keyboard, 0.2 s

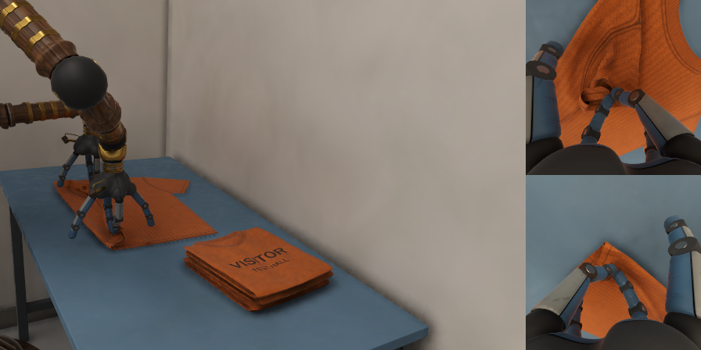R -399 636 1418, 0 100 0, -54 0 84, 0, tips 0 -6 177, 118 0 177, 0 13 177, -116 0 177. L -593 636 1841, 0 100 0, -55 0 83, 0, tips 0 8 180, 116 0 177, 0 -9 178, -116 0 176. Base. Camera 1489, 2 30 96, 100 -7 0

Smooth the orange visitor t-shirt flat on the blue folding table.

R> a3 r10 s3 L> a1 r12
